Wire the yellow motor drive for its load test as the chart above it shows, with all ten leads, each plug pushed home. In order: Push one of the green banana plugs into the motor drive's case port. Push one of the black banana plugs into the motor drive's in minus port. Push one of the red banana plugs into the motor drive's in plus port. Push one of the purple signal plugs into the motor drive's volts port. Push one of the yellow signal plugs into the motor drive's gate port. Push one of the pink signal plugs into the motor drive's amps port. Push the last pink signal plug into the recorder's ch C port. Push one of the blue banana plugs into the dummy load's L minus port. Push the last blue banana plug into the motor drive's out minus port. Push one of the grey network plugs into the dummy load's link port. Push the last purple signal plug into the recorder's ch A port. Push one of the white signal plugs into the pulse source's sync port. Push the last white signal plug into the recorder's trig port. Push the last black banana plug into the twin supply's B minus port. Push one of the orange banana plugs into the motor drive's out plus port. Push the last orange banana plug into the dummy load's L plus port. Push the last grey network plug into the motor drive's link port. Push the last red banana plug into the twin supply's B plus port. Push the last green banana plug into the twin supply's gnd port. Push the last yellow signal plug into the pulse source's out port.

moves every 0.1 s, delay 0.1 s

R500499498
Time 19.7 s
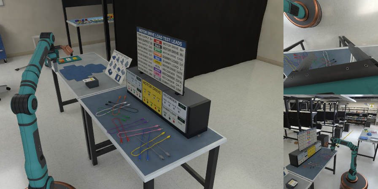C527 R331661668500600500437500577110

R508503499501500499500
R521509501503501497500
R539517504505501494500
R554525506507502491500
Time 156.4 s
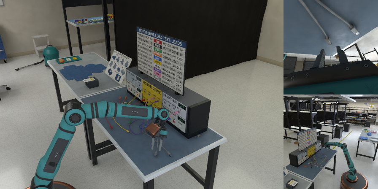C527 R517759551483580443596500471038

R502508506478498506500
R502510505479498506500
R501515504484499505500
R500518503489499503500
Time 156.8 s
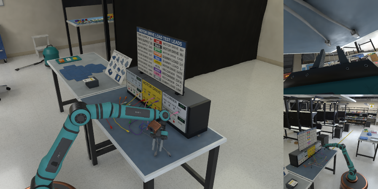C527 R518762553480565427596500473038

R499516501
hold
hold
R499500500500500500462
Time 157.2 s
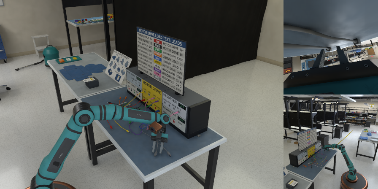C527 R519767553479558421596500474038

hold
hold
hold
hold
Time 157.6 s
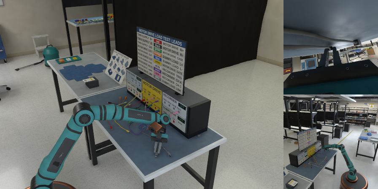C527 R519767553479558421596500474014

hold
R499484501
R499469501500499500500
R498449504500496500500
R497436506500492500500
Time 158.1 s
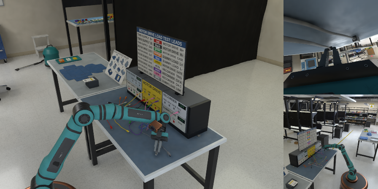C527 R519762554479558421597500474014

R496427510500487500500
R495424514500484500500
R494427517500480499500
R494433519500477499500
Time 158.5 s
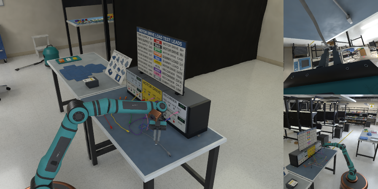C527 R518742557489558419599501487014

R494446521499475499500
R494460522499474499500
R494476523500473499500
R494485524500473499500
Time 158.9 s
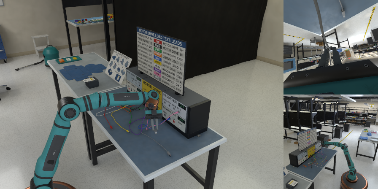C527 R517727562507558419600500509014

R493493524500473500500
R494496526500473500500
R493498526500473500500
R493498526501473499500
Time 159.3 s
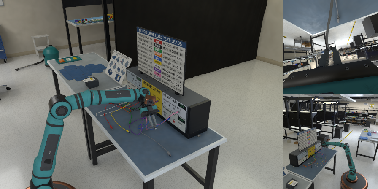C527 R515724570532557424592501539014

R492498526501473499500
R492499526501473499500
R493499527501472500500
R493499527501472500500
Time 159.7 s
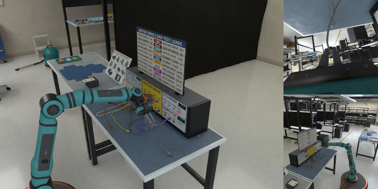C527 R513723578552557437577500563014

R492498527501473500500
R492499527501473500500
R491499528500473499500
R491499528500473499500
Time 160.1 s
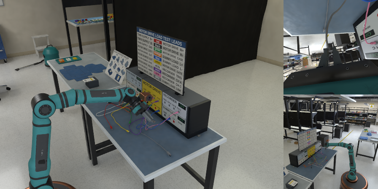C527 R511723586567558454556500583014

R490498528501473499500
R490499528501473500500
R490498528501473500500
R490499528501472500500
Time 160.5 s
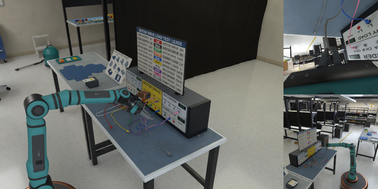C527 R509723594577557471535500594014

R490498528501472500500
R489499528501473500500
R489498529501473500500
R488499529501473500500
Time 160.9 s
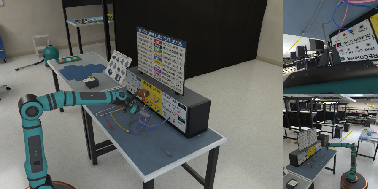C527 R505723603582557497503500600014

R488500529501473500500
R488500528501473500500
R488501527501473500500
R490503528501474500500
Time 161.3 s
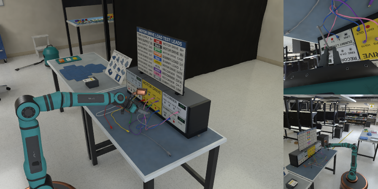C527 R502724612579558520475500597014

R501511532501476499500
R516521537501479499500
R532532538501485500500
R544538537501491500500
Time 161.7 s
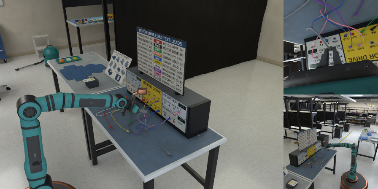C527 R502728622572557539452500588014

R550542535
R552542533
R551541532
R548538530
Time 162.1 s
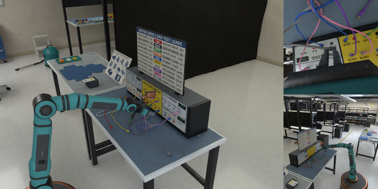C527 R517741633570557543447500585014

R542530526
R534520521
R522509514
hold
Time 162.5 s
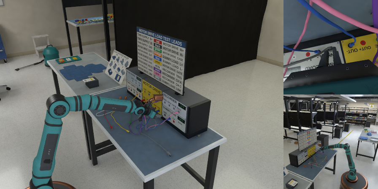C527 R530750641570557543447500585014

hold
hold
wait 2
R502500501
R505500502
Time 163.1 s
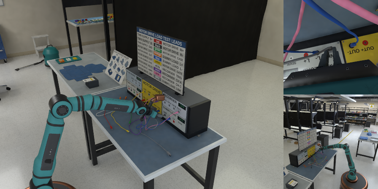C527 R532751643570557543447500585014

R507501503
R508500504
R507499504
R506498504
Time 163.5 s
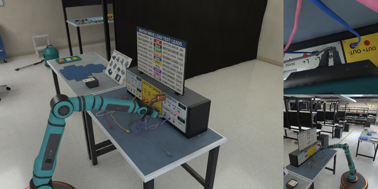C527 R534751643570557543447500585014

R505499504
hold
hold
hold
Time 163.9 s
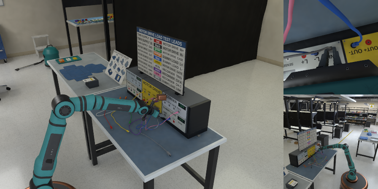C527 R536751644570557543448500585014

hold
R504499503
R507500504
R509500506
R511501507
R511501507
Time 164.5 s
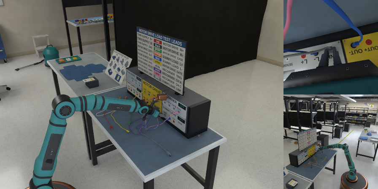C527 R536751644569558543447500585014

hold
hold
hold
hold
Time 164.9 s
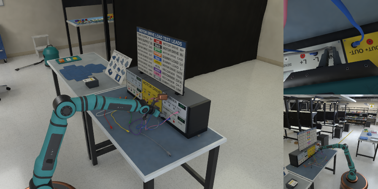C527 R537751645569559543447500585014

R504500503
R501499501501500498524
R500498501
hold
R498497499
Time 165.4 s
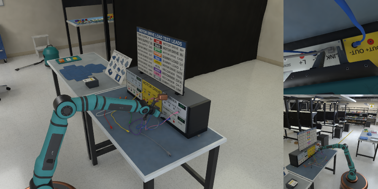C527 R538751646570557543447500585038

R496496497
R488491493
R478483487
R465472480
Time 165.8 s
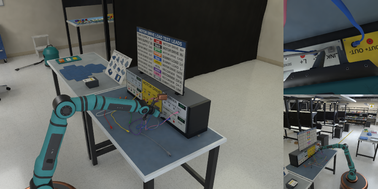C527 R536750645570557543447500585038

R456462474
R450457470
R448454469
R445454470
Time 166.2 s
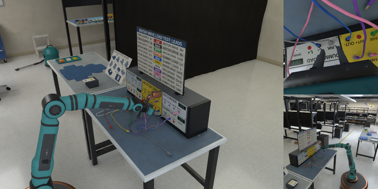C527 R524740637570557543447500585038

R443457475499501501488
R439467489498503504500
R437480506496505507500
R437495524494506509500
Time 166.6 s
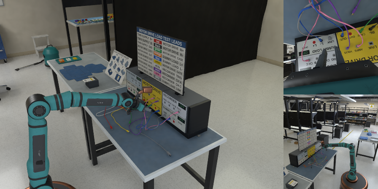C527 R507728630569559542449499586026

R441507537494507511500
R447517546493508512500
R457526550494509513500
R476536550494509513500
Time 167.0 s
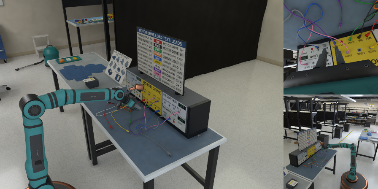C527 R491729639566567534454500589026

R497545547495508512500
R514549541495507511500
R524548534496506509500
R524540526497504507500
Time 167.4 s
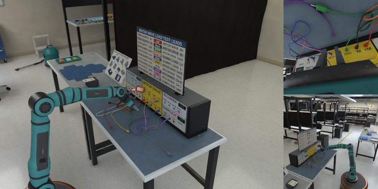C527 R488744655558578523463500593026

R520531519498503505500
R513519511499502503500
R506510506500501502500
hold
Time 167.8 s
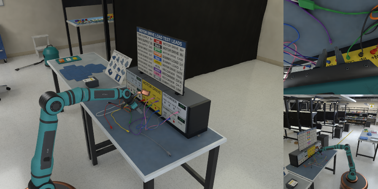C527 R494753661554582519466500594026

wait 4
R500498499
hold
R501498498
R500499499
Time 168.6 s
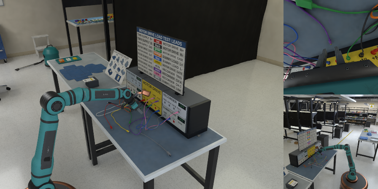C527 R494754662554582520466500594026

R500499499
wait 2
R506506501501501496500
R512513504503501492500
R519524506504502488500
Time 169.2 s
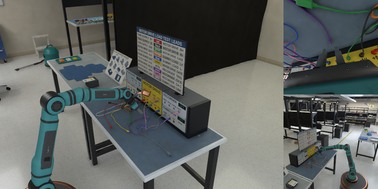C527 R494754661554582520466500594026

R522530507505502486500
R517531506504501488500
R511527504
R504519502
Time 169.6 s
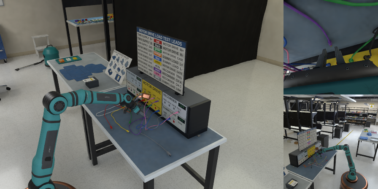C527 R501762663565573522468500595026

hold
hold
R499500499500500500474
hold
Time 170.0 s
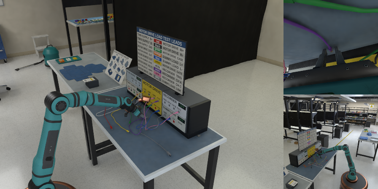C527 R502767664567571523468500595026

hold
hold
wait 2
R499485499
R496470497
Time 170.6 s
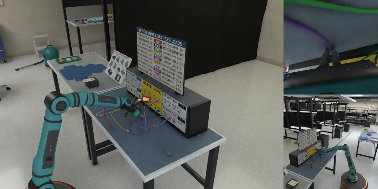C527 R502767664567571523468500595011

R487454489500498499500
R475446479500497499500
R464446470501495499500
R459447464501494500500
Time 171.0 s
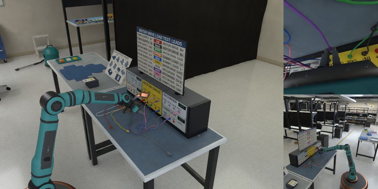C527 R499757662567571523467500594011

R468446462500494500500
R484445463500494500500
R510449465500494500500
R534456466500494500500
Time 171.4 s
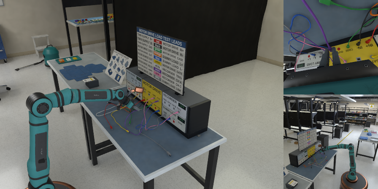C527 R489739650565570528460500592011

R552465465500494500500
R561471464500494500500
R564474463500494499500
R565476463500494499500
